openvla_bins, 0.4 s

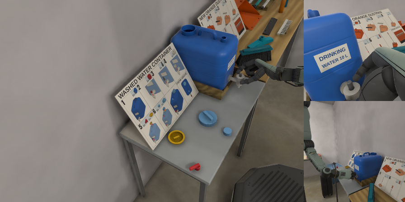R 447 -124 1235, -76 41 51, -8 -83 56, 30, tips 19 22 149, 20 90 150, 8 53 88, -13 49 79. Camera 935, -10 -69 -71

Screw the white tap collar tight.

127 127 128 131 88 40 65 128 128 128 128 128 128 128 128 128 128 128 128
